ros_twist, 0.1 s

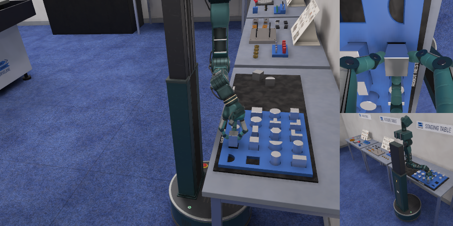R 194 -307 903, 0 0 -100, -89 45 0, 37, tips 0 -28 152, 25 14 152, -20 12 151. Base. Camera 363 -1426 1708, -32 79 -51, 94 32 -10

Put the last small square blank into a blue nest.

twist: {linear: {x: 0.000, y: -0.001, z: -0.025}, angular: {x: 0.00, y: 0.00, z: 0.00}}
gripper: {position: 0.022}
thumb: {thumb_x: 0.000, thumb_y: 0.000, thumb_z: 0.000}
index: {index_x: 0.000, index_y: 0.000, index_z: 0.000}
middle: {middle_x: 0.000, middle_y: 0.000, middle_z: 0.000}
cmd_vel: {linear: {x: 0.000, y: 0.000}, angular: {z: 0.00}}
